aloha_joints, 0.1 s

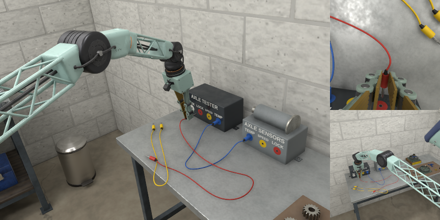R joints -22 75 39 -5 56 24, 1103 406 69, 19 0 -98, 0 100 0, 14. Torso joints 242. Base. Camera 347 -608 786, 46 75 -47, 81 -57 -11
[-0.382, 1.304, 0.680, -0.083, 0.982, 0.419, 0.08, 0.242, 0.000, 0.000, 0.000]

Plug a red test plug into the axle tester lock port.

[-0.379, 1.331, 0.617, -0.081, 1.019, 0.417, 0.00, 0.242, 0.000, 0.000, 0.000]
